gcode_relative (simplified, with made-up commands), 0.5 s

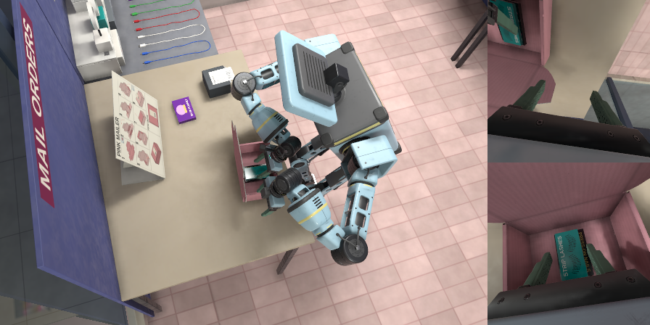R 400 56 69, 57 -7 -82, -12 -99 0, 67. L 455 253 210, 37 -5 -93, 13 99 0, 86. Base. Camera 712 719 1682, -14 -40 -91, -96 29 3

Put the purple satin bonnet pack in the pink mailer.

T1 G91 G1 X-21.7 Y-79.9 Z41.2 A2.5 B3.0 C-10.7 S75.6
